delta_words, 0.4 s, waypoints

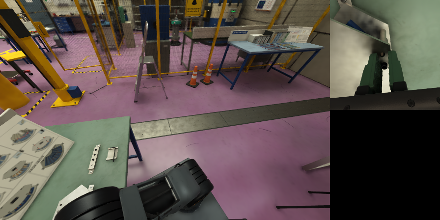R -388 574 -164, 1 100 1, -98 1 -20, 14. Base. Camera 675, 0 71 71, 100 0 0

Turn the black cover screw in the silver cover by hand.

R right 7 away 4 tipleft 1 close 1 B500500500
